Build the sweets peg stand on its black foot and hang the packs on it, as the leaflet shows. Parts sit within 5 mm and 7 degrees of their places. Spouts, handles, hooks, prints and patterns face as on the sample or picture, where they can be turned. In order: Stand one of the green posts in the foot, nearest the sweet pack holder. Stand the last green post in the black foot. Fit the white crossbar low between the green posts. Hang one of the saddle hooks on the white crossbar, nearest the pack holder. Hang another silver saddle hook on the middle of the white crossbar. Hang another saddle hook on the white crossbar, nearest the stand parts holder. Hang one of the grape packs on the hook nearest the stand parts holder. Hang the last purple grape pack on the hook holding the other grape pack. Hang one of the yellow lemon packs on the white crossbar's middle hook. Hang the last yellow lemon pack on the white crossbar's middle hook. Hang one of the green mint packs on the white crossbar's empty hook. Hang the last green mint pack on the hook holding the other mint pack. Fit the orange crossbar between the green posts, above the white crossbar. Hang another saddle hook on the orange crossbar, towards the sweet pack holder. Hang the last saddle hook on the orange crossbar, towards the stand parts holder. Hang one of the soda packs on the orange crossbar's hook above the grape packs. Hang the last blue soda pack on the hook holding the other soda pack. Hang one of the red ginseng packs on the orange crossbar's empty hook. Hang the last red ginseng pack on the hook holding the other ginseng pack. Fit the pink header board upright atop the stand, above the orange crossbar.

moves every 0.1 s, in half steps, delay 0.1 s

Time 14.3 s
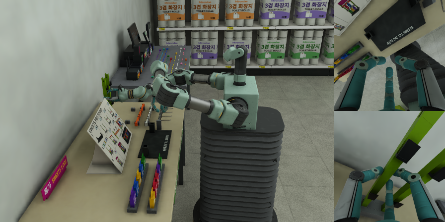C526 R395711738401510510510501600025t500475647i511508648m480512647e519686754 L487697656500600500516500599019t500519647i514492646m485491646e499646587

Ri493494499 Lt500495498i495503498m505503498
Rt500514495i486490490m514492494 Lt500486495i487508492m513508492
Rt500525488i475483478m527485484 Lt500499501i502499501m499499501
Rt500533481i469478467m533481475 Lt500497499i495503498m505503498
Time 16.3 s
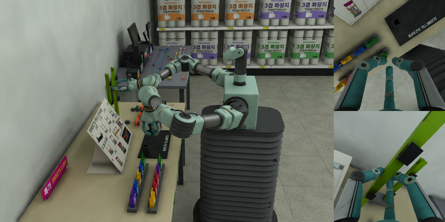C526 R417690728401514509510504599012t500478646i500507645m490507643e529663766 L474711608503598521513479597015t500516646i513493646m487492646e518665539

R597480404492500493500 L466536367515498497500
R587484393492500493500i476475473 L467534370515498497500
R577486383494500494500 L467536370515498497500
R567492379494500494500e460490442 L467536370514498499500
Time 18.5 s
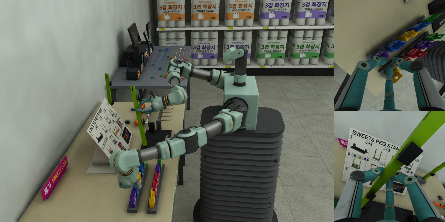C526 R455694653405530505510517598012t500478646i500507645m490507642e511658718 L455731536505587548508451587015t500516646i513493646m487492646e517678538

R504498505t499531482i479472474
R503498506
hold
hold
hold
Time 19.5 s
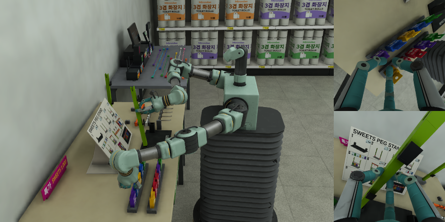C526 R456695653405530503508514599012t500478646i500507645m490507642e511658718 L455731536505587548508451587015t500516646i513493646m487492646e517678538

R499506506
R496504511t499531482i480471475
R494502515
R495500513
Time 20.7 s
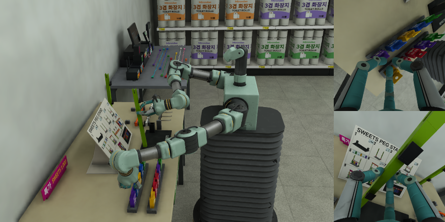C526 R458697650403522504505505600011t500478646i500507645m491507642e510659713 L455731536505587548508451587015t500516646i513493646m487492646e517678538

R522498478511500509500
R521500480511500509500e496512467
R522502478511498509500
R521504480511500509500
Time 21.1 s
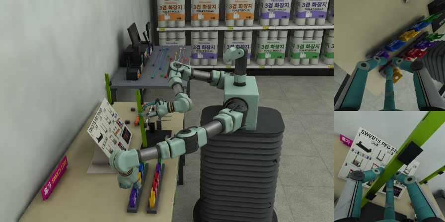C526 R461697646402517505505499600011t500478646i500507645m491507642e510660708 L455731536505587548508451587015t500516646i513493646m487492646e517678538

R521506480509500508500
R518506485508500507500
R515504490t499532481i482471476
R509500496502500504500
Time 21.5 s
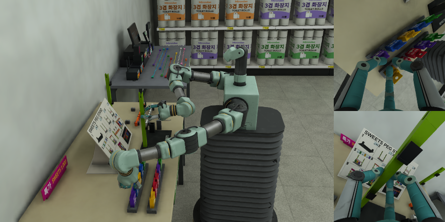C526 R463698643401513505505495600011t500477646i501507645m491507642e510661703 L455732536505587548508451587015t500516646i513493646m487492646e517678538

hold
hold
hold
R503504502
R503514502
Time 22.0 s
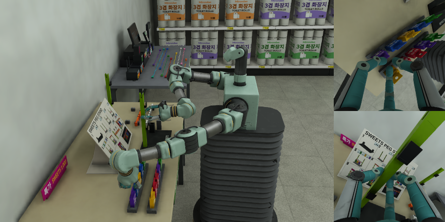C526 R464699643401512505505494600011t500477646i501507645m491507642e510661702 L455731536505587548508451587015t500516646i513493646m487492646e517678538

R502526504
R502536504t499532481
R503540502t499532481
R503540502t499532481
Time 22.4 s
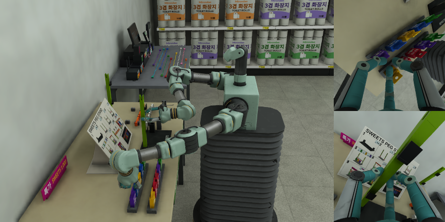C526 R464703643401512505505494600011t500477646i501507645m491507642e509665701 L455731536505587548508451587015t500516646i513493646m487492646e517678538

R505536503t499532481
R505528503t499532481i483470477
R504516500t499532481
R504506500t499532481
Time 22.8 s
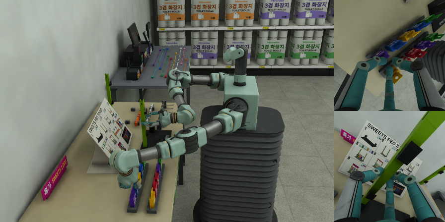C526 R464709643401512505505494600011t500477646i501507645m491507642e509669700 L455731536505587548508451587015t500516646i513493646m487492646e517678538

Rt499532481
Rt499532480
Rt499532480
Rt499532481
Rt499518492i487487489m513492491
Rt500501500i499500500m501500500
Rt500499500i501501500m499501500
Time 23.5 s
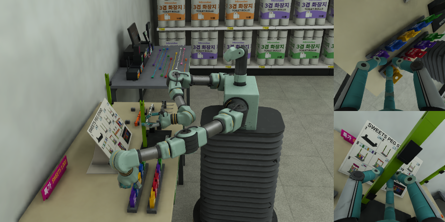C526 R464710643401511505505494600013t500477647i502508646m491507643e509670700 L455731536505587548508451587015t500516646i513493646m487492646e517678538

Rt500497500i502501500m498501500
R503500502t500497499i503501499m497501499
Rt500493499i511504499m492504501
Rt500484500i529512499m483509503 L507496504
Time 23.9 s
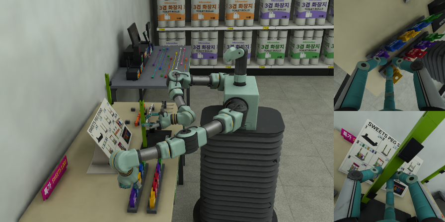C526 R464710643401512505505494600021t500472646i506509645m487509643e509670700 L455731536505587548508451587015t500516646i513493646m487492646e517678538

Rt500485500i528511501m481510503
Rt500492500i520508501m485507502
Rt500501500i509503501m491504501
Rt500503500
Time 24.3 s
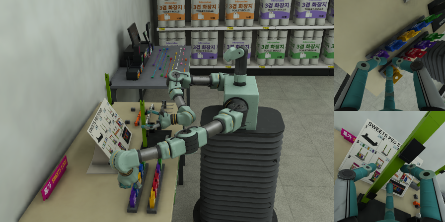C526 R464710643401512505505494600061t500459646i532520646m469519646e509670700 L455731536505587548509451587015t500516646i513493646m487492646e517678538

hold
hold
hold
Rm499500500
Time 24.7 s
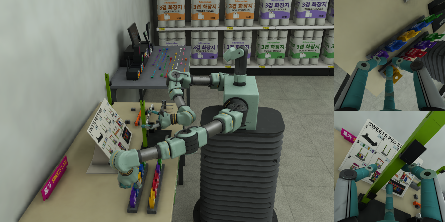C526 R464710643401512505505494600061t500461646i533520647m467519646e509670700 L455731536505587548508451587015t500516646i513493646m487492646e517678538

hold
hold
hold
hold
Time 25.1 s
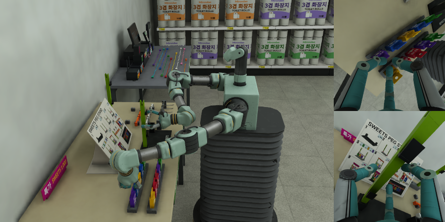C526 R464710643401512505505494600062t500461646i533520647m467519646e509670700 L455731536505587548508451587015t500516646i513493646m487492646e517678538

R513496501499500497500
R528494500499500495500
R550490497497500489500
R565488503497500485500
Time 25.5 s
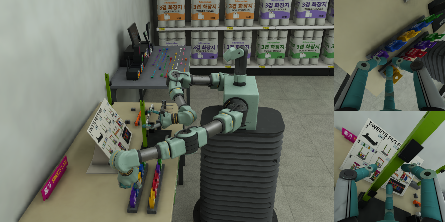C526 R466710643401514505505494600062t500461646i533520647m466519646e509670700 L455731536505587548508451587015t500516646i513493646m487492646e517678538

R558488527498500487500
R538492561
R513494598e504464574
R492496622498502499500e505472607
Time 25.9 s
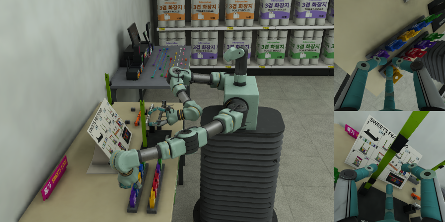C526 R474709650402520505504495600062t500461646i533520647m466519646e509664705 L456731536505587549508451587015t500516646i513493646m487492646e517678538

R477494632
R465496632497502501500e515510647
R455496631499502502500e524514646
R446496626499502502500
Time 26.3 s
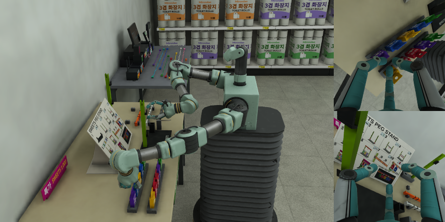C526 R469709669402520505505496600062t500461646i533520647m466519646e510661721 L455731537505587548508451587015t500516646i513493646m487492646e517678538

R440496625499502502500
R435494622499502502500
R431494620499502502500
R428494618e549490591
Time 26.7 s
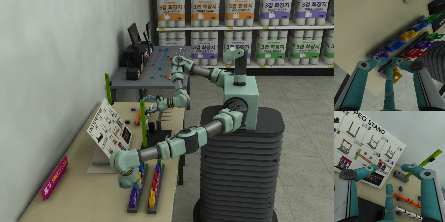C526 R459708689402519507506497600062t500461646i534520647m466519646e516661743 L456731536505587548508451587015t500516646i513493646m487492646e517678538

R427494615497502501500e549510591
R424496616e548524585
R422498615497502501500e543526573
R422498615e538532561
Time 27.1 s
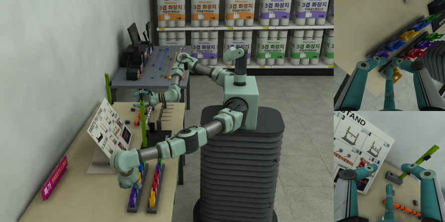C526 R445708708402519508507498600062t500461646i534520647m466519646e525661759 L456731536505587548508451587015t500516646i513493646m487492646e517678538

R423498613e532528549
R423498613499500502500e526524538
R425498614e518514524
R424498616497502501500e510514515
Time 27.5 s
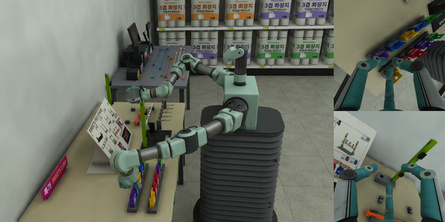C526 R430708729402518508508498600062t500461646i534520647m466519646e532665770 L456731536505587548508451587015t500516646i513493646m487492646e517678538

R427498615497502501500e503512506
R427498615
R435498608
R444500597499502502500
